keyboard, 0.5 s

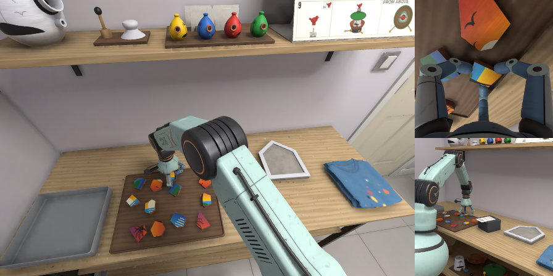R -167 707 446, 0 100 -1, -8 1 100, 43, tips 0 -30 133, 25 14 132, -26 14 132. Base. Head -8 45. Camera 717, 0 71 71, 100 0 0

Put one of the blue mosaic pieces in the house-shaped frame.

> d6 r43 w1 x15
